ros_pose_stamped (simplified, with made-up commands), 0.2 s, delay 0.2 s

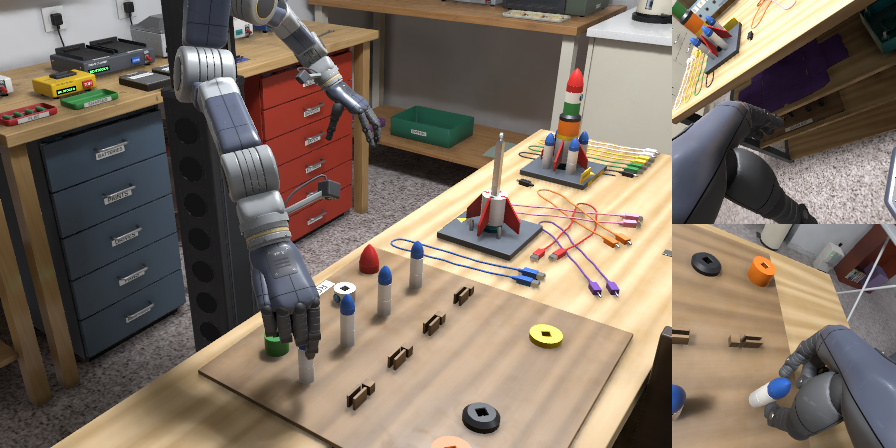R 386 -560 876, 5 5 -100, 71 -71 0, 18, tips 15 23 124, 15 70 125, 6 43 74, -10 40 66, -21 39 59. L 125 254 856, 0 0 -100, -100 0 0, 96, tips 15 12 123, 21 -106 124, 4 -106 125, -13 -107 122, -28 -104 102. Base. Camera 724 -1224 1428, -36 82 -45, 92 39 -1
right_pose: {position: {x: 0.3860, y: -0.5601, z: 0.8758}, orientation: {x: -0.924, y: -0.381, z: -0.033, w: 0.012}}
right_gripper: {position: 0.0183}
right_thumb: {thumb_x: 0.0147, thumb_y: 0.0234, thumb_z: 0.1240}
right_index: {index_x: 0.0149, index_y: 0.0701, index_z: 0.1253}
right_middle: {middle_x: 0.0061, middle_y: 0.0433, middle_z: 0.0739}
right_ring: {ring_x: -0.0101, ring_y: 0.0403, ring_z: 0.0658}
right_little: {little_x: -0.0215, little_y: 0.0394, little_z: 0.0595}
left_pose: {position: {x: 0.1246, y: 0.2535, z: 0.8564}, orientation: {x: -0.706, y: 0.709, z: 0.002, w: 0.001}}
left_gripper: {position: 0.0960}
left_thumb: {thumb_x: 0.0151, thumb_y: 0.0120, thumb_z: 0.1231}
left_index: {index_x: 0.0211, index_y: -0.1057, index_z: 0.1242}
left_middle: {middle_x: 0.0040, middle_y: -0.1062, middle_z: 0.1253}
left_ring: {ring_x: -0.0126, ring_y: -0.1069, ring_z: 0.1215}
left_little: {little_x: -0.0282, little_y: -0.1044, little_z: 0.1022}
base: {forward: 0.0000, left: 0.0000, turn_left: 0.000}

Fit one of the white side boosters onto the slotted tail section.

right_pose: {position: {x: 0.3860, y: -0.5604, z: 0.8758}, orientation: {x: -0.922, y: -0.385, z: -0.033, w: 0.013}}
right_gripper: {position: 0.0000}
right_thumb: {thumb_x: 0.0148, thumb_y: 0.0335, thumb_z: 0.1236}
right_index: {index_x: 0.0158, index_y: 0.0591, index_z: 0.1238}
right_middle: {middle_x: 0.0061, middle_y: 0.0432, middle_z: 0.0724}
right_ring: {ring_x: -0.0101, ring_y: 0.0403, ring_z: 0.0643}
right_little: {little_x: -0.0214, little_y: 0.0394, little_z: 0.0585}
left_pose: {position: {x: 0.1247, y: 0.2534, z: 0.8565}, orientation: {x: -0.706, y: 0.709, z: 0.001, w: 0.000}}
base: {forward: 0.0000, left: -0.0001, turn_left: 0.000}
